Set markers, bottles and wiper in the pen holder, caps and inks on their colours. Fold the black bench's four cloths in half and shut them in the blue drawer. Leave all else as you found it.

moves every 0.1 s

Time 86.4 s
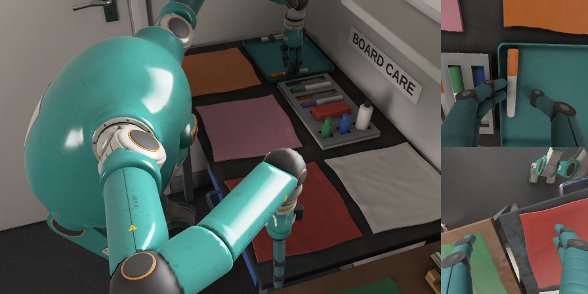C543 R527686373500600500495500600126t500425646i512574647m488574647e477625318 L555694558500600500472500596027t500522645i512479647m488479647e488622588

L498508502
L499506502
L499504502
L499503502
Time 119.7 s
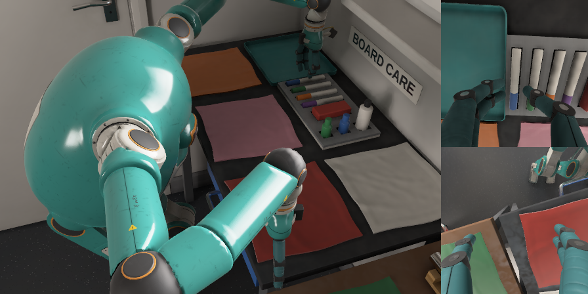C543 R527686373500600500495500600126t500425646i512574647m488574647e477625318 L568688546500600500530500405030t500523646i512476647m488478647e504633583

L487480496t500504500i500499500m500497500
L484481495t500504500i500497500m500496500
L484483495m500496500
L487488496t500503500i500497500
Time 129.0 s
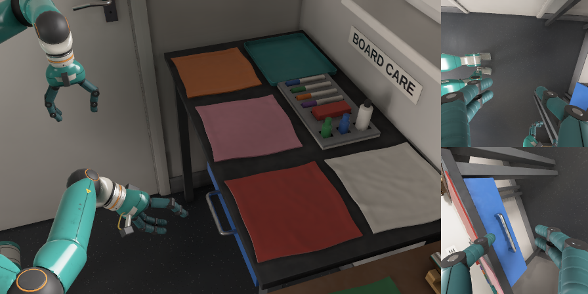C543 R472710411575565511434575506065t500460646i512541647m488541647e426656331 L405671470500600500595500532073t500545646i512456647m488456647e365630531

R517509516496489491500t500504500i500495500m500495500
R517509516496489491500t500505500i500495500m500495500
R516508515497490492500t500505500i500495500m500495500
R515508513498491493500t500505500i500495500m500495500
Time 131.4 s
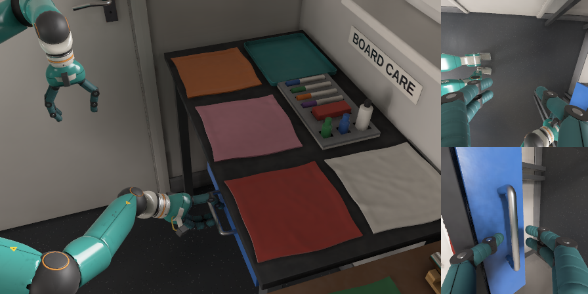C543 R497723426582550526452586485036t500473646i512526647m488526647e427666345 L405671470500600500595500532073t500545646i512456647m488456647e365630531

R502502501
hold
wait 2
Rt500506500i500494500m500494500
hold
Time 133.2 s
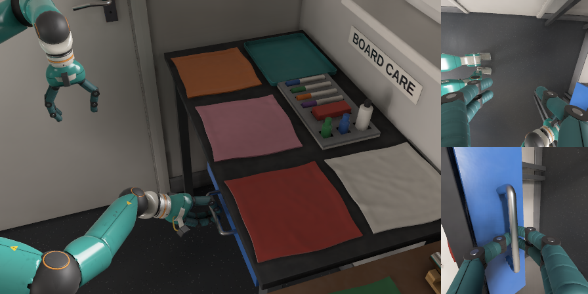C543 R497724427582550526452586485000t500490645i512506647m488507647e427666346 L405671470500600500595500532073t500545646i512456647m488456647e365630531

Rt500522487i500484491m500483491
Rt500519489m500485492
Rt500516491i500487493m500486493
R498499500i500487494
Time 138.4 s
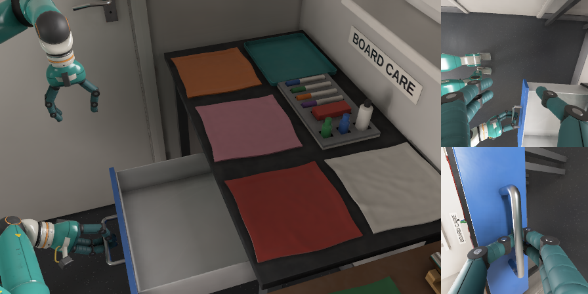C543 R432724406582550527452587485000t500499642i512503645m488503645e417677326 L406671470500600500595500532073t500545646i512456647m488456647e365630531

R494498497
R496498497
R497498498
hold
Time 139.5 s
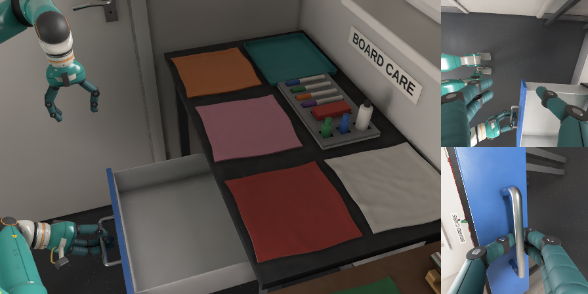C543 R431724405583550527453587485000t500496642i512506646m488507646e417678326 L405671470500600500595500532073t500545646i512456647m488456647e365630531

Rt500491501i500509499m500508499
Rt500481503i500517500m500517500
Rt500475503i500527500m500526499
Ri500520501m500521500
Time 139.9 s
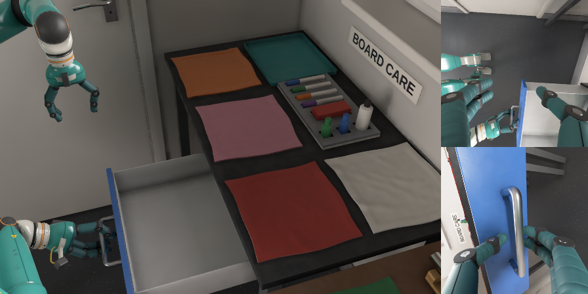C543 R430724405582550527453587485033t500476645i512526646m488526646e417678326 L405671470500600500595500532073t500545646i512456647m488456647e365630531

Rt500488501i500511501m500511501
Rt500493501
Rt500493501
Rt500493501m500499500
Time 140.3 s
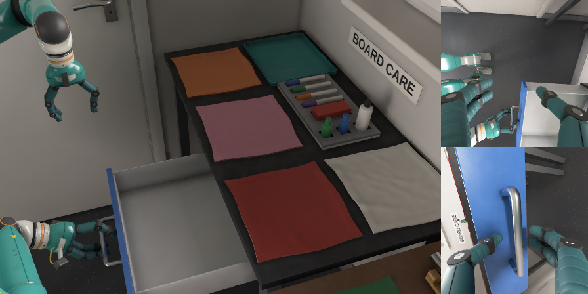C543 R430724405582550527452587485045t500471645i512532647m488532647e417678326 L405671470500600500595500532073t500545646i512456647m488456647e365630531

Rt500492501
hold
Rt500493501
hold
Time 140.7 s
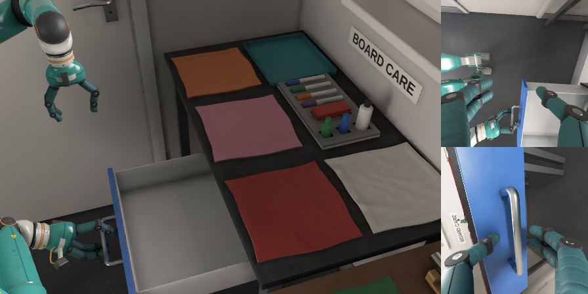C543 R430724405582550527452587485048t500467645i512532647m488532646e417678326 L405671470500600500595500532073t500545646i512456647m488456647e365630531

B496500500
B484500500
B469501500
Rt500502500 B459501500
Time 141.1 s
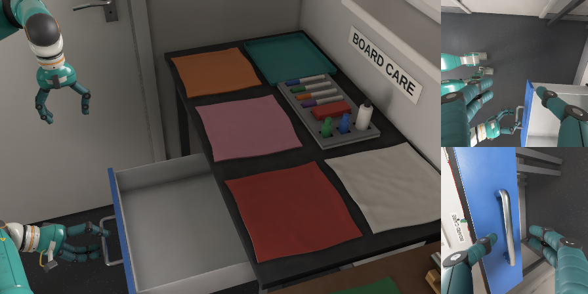C543 R422724402582550527452587485052t500463646i512532647m488532646e410678324 L397671468500600500595500532073t500545646i512456647m488456647e358630529

Rt500504500 B459501500
B469500500
B486500500
hold
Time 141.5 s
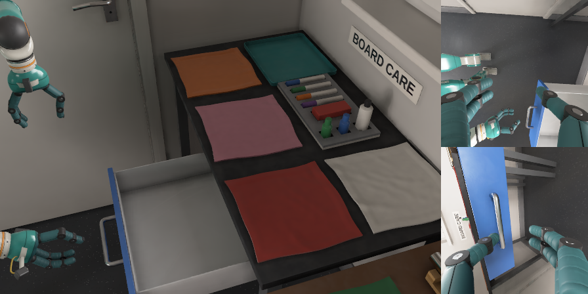C543 R411723399583550527453587485049t500466646i512532647m488532646e397678319 L386670464500600500595500532073t500545646i512456647m488456647e345630525

hold
hold
hold
hold
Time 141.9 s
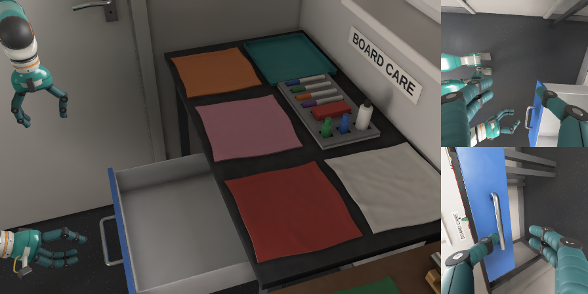C543 R412724399582550527452587485049t500466646i512532647m488532646e398678320 L387671464500600500595500532073t500545646i512456647m488456647e346630525

hold
R502496500499500504500
R503492499497500509500t500499500i500501500m500501500
R503489499496499512500
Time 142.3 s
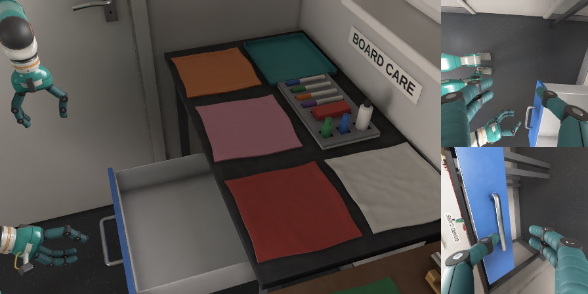C543 R412722399578558525445582483049t500466646i512532647m488532646e399675319 L387671464500600500595500532073t500545646i512456647m488456647e346630525

R504487499495499515500i500502500m500502500
R504486499494499516500t500499500
R504486499494500516500t500498500i500502500m500502500
R505485499494500517500
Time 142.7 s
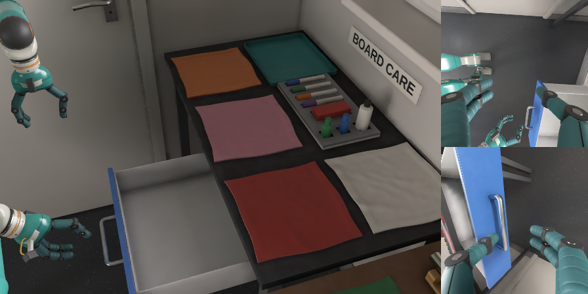C543 R414716398562576520427565476052t500465646i512534647m488534646e403662318 L387671464500600500595500532073t500545646i512456647m488456647e346630525

R506485499494500517500t500497500i500503500m500503500 L501500500
R508482499495500516500i500502500 L504501498
R509479499495499516500t500497500i500503500m500504500 L510502496t500499500i500501500m500501500
R511474499495499516500 L519504493e511499490
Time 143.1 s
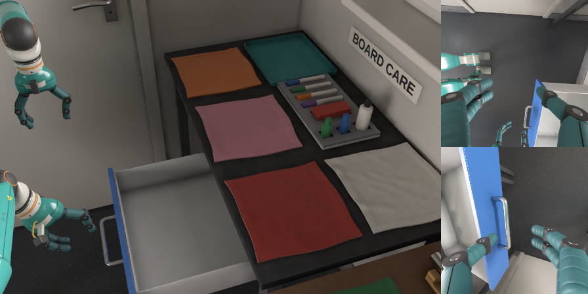C543 R417707398541590513414543472058t500462646i512537647m488537646e405650317 L390671463500600500595500532072t500545646i512456647m488456647e348630524

R514469500494500516500t500496500i500504500m500504500 L526506490t500500499e514492485
R516467501494500516500 L529506489t500496500i500503500m500503500
R518467501495500515500t500497500i500504500m500503500 L530506489t500500499i500501500m500501500
R520474502496500513500 L531507488t500501500
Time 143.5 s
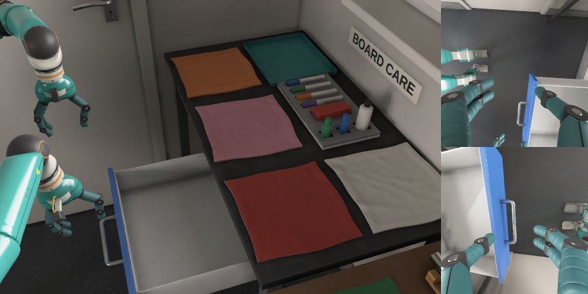C543 R424693398519598506407520470064t500459646i512540647m488540646e407640320 L403674459499600500595501532069t500543645i512458647m488458647e355629516

R522479504497500511500t500498500 L532507486t500501500i500499500m500499500
R523486505498500507500m500501500 L532508485
R524491506498499504500i500501500m500501500 L533508485
R525494506498499503500 L533508486
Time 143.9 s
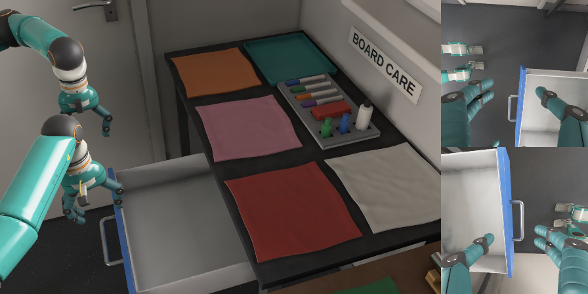C543 R434687401508600503405509468067t500457646i512541646m488541646e409638327 L418678452499600500595501532070t500544645i512457647m488457647e363631505

R526495507499500503500i500501500m500501500 L532508485
R527495507499500503500m500501500 L532508485500499499500
R527495507499500503500t500499500i500501500 L532508485
R524496506499500503500m500501500 L531508486
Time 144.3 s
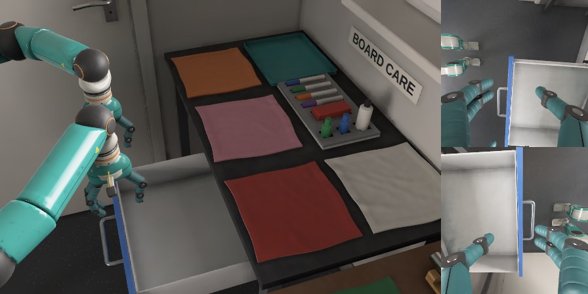C543 R446684404502600501405503468068t500457646i512542646m488542646e412638336 L432681446499600500595501532070t500544645i512457647m488457647e371632491

R521497505499500502500 L527507487
R517498505499499501500 L520505490
R511498504499499501500 L514503494
R505499502 L508501497
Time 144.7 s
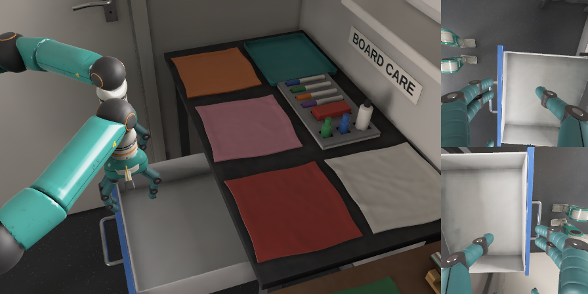C543 R452683406500600500405500467069t500456646i512542646m488542646e413637343 L440683443499600500595501532070t500544645i512457647m488457647e374633478

R502500500
hold
hold
B501500500
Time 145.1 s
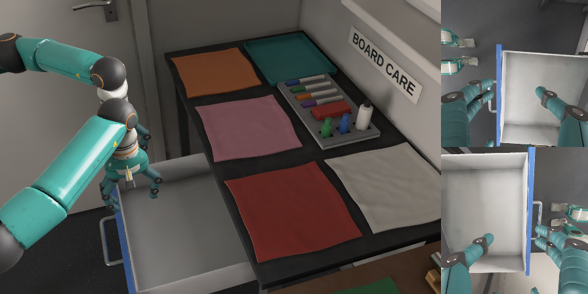C543 R452683405500600500405500468069t500456646i512542646m488542646e413637343 L440683443500600500595500532070t500544645i512457647m488457647e374633477

B505498500
B513494500
B522490499
B531486498
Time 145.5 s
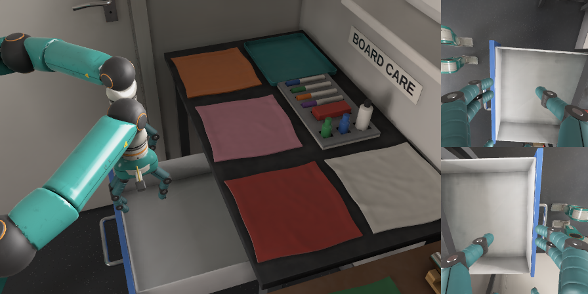C543 R459683404500600500405500468069t500456646i512542646m488542646e419637343 L448683442500600500595500532070t500544645i512457647m488457647e380633477

L502502500 B539483498
B547480499
B552477499
B556475498
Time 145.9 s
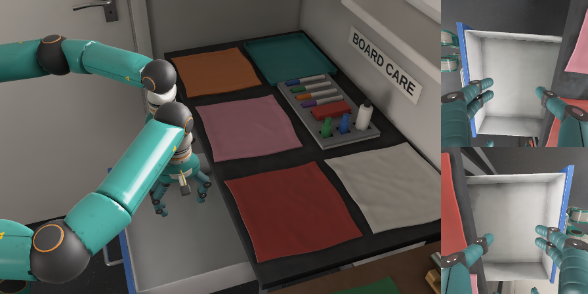C543 R483683402500600500405500468069t500456646i512542646m488542646e440637340 L471683439500600500595500532070t500544645i512457647m488457647e402633474

B559474497
B561473497
B561473498
B560474498
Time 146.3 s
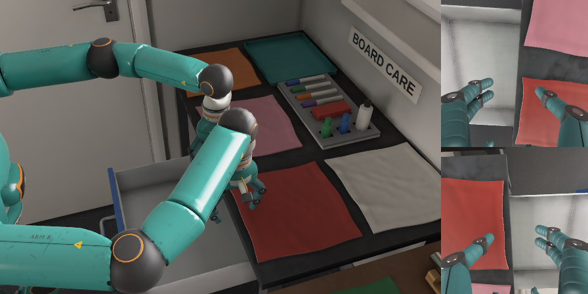C543 R512684398500600500405500469069t500456646i512542646m488542646e468637336 L501684435500600500595500531070t500544645i512457647m488457647e432633471

B558475498
B553476498
B549478498
B543481498
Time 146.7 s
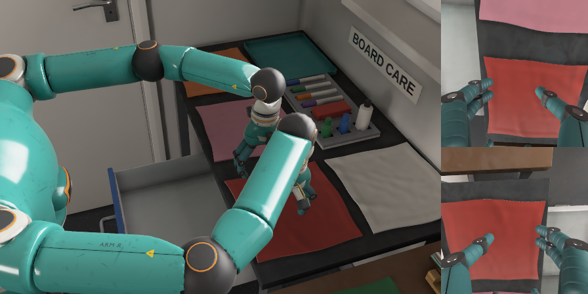C543 R538684394500600500405500470069t500456646i512542646m488542646e494637333 L527684431500600500595500530070t500544645i512457647m488457647e459633468

B535485499
B527488499
B518492499
B509496500
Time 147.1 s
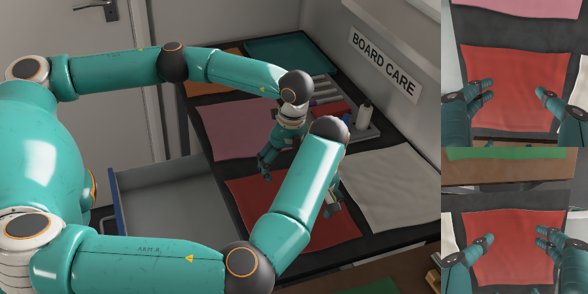C543 R549684392500600500405500470069t500456646i512542646m488542646e508637331 L538684430500600500595500530070t500544645i512457647m488457647e472633466

hold
hold
hold
hold
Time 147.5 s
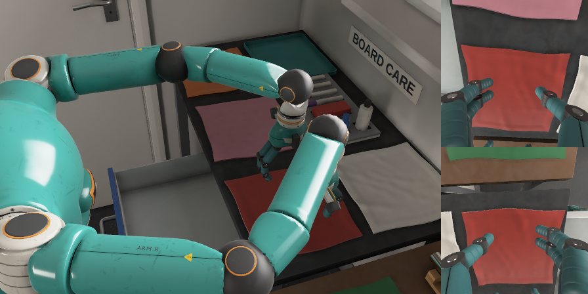C543 R549683392500600500405500470069t500456646i512542646m488542646e508637331 L538683430500600500595500530070t500544645i512457647m488457647e473633466

R501501500
R499505502 L499505502
R498510504 L498510504
R498515506 L498515506
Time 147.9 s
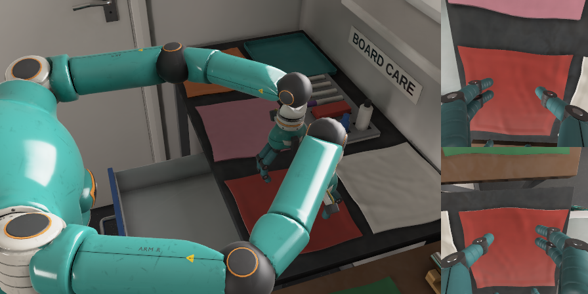C543 R549686393500600500405500470069t500456646i512542646m488542646e509638331 L538686431500600500595500530070t500544645i512457647m488457647e473634467

R499517507 L499517507
R498519508 L498519507
R498518507 L498518507
R499513504 L498514504
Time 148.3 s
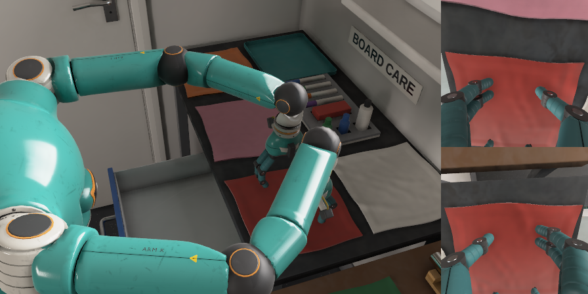C543 R548694397500600500405500470069t500456646i512542646m488542646e509642333 L537694434500600500595500530070t500544645i512457647m488457647e472639471

R500509502 L500509502
R499507500 L500507501
R499507500 L500507500
R500505500 L500506500
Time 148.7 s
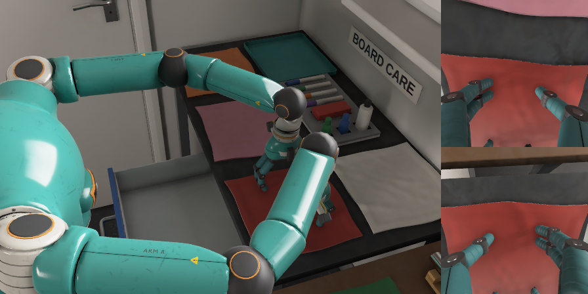C543 R548698397500600500405500470069t500456646i512542646m488542646e509644333 L537698434500600500595500530070t500544645i512457647m488457647e472640472

R501504500 L500504500
R500504500 L500503500
R500503500 L500503499
hold
hold
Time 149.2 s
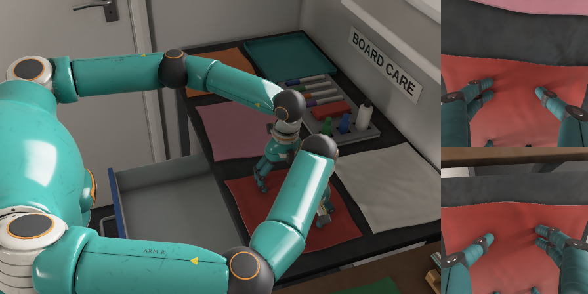C543 R548698397500600500405500470069t500456646i512542646m488542646e509645334 L537699434500600500595500530070t500544645i512457647m488457647e472641472

R500502500
Rt500505499i500496500m500496500 Lt500493500i500505500m500505500
Rt500510499i500492500m500492500 L500502500t500487499i500510499m500510499
Rt500514498i500489499m500489499 Lt500483498i500513499m500513499
R500502500500501500500t500510499
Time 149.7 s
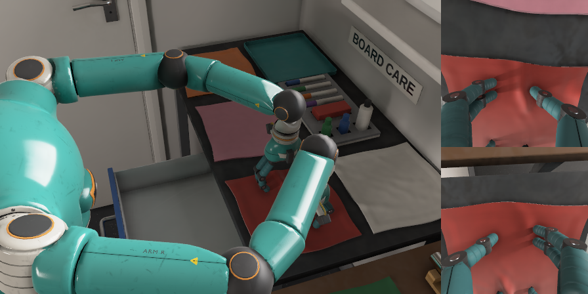C543 R548698397500600500405500470054t500466645i512537646m488537646e509645334 L537699434500600500595500530050t500532645i512465646m488465646e472641472

R501502500 Lt500492499i500508499m500508499
Rt500500501i500497500m500498500 Lt500499500i500503500m500503500
Rt500495501i500502501m500503501 Lt500507501i500497500m500497500
Rt500492501i500504501m500505501 Lt500511502i500493501m500494501
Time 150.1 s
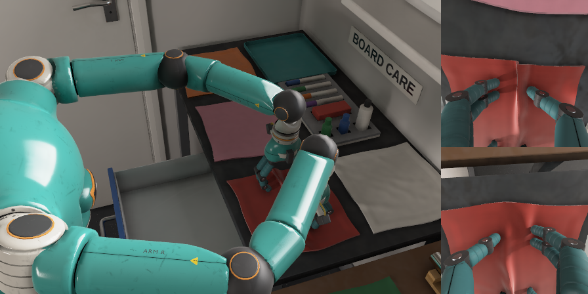C543 R548699397500600500404500470050t500467645i512535646m488534646e509645334 L537699434500600500595500530047t500531644i512467646m488467646e472641472

Rt500492501i500505501m500506501 Lt500512502i500493501m500493501
Rt500492501m500506501 Lt500510501i500493501m500493501
Rt500494500i500505500 Lt500509500i500493500m500493500
Rt500495500i500505500m500505500 Li500494500m500494500
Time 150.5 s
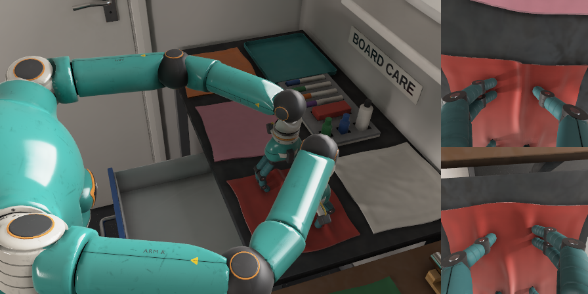C543 R548698397500600500404500470060t500460646i512537646m488537647e509645334 L537699434500600500595500530062t500540645i512462646m488462646e472641472

Rt500499500i500501500m500501500 Lt500503500i500497500m500497500
Rt500505500i500496500m500497500 Lt500496500i500503500m500503500
Rt500512499i500491500m500492500 Lt500487498i500510499m500510499
Rt500517497i500487498m500488498 Lt500478496i500516498m500516498
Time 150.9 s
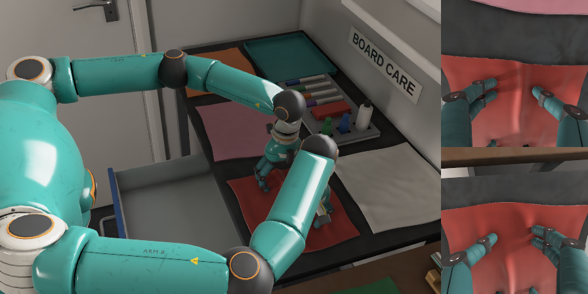C543 R548698397500600500404500470052t500465645i512534646m488535646e509645334 L537699434500600500595500530053t500535645i512465646m488465646e472641472

Rt500518496i500486498m500486498 L500502500t500476495i500519497m500519497
Rt500512497i500488498 Li500515497m500515497
Rt500505500i500493500 Lt500494499i500509499m500509499
Rt500500501m500497500 Lt500500501
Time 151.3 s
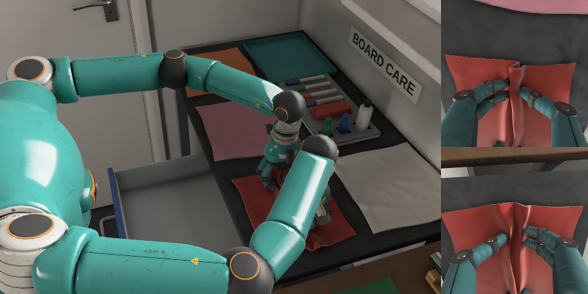C543 R548699397500600500404500470028t500479643i512524645m488524645e509645334 L537699434500600500595500530019t500517641i512481644m488481644e472642472

Rt500496502i500500501m500500501 Lt500505503i500498502m500499502
Rt500492502i500505501m500506502 Lt500511503i500491502m500491502
Rt500489502i500509501m500509501 Lt500515503i500487502m500487502
Rt500490502i500509501m500509501 Lt500514502i500486502m500486502
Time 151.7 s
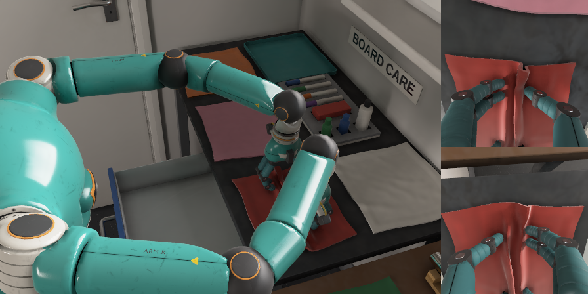C543 R548699397500600500404500471038t500471645i512527646m488527646e509645334 L537699434500600500595500530036t500527644i512474645m488475645e472641472

Rt500491501i500509501m500509501 Lt500512502i500488502m500487502
R499502500t500493501i500508501m500508501 Lt500510501i500490501m500489501
Rt500494501i500508501m500507501 Lt500508501i500492501m500491501
Rm500507501 Li500493501
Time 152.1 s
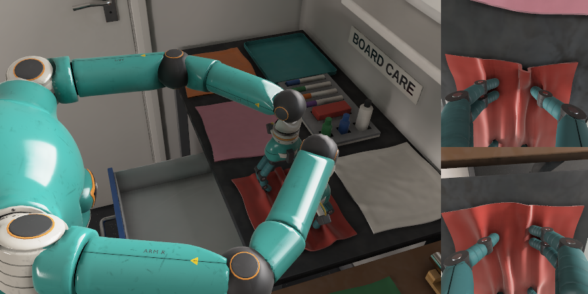C543 R548699397500600500404500471050t500465646i512532646m488532646e509645334 L537699434500600500595500530053t500536645i512466646m488466646e472641472

Rt500502499i500499500m500499500 Lt500498500i500501500m500501500
Rt500510498i500492499m500492499 Lt500486498i500510499m500510499
Rt500518496i500486498m500486498 Lt500477495i500517497m500517497
Rt500521494i500483496m500483496 Lt500475493i500520496m500520496
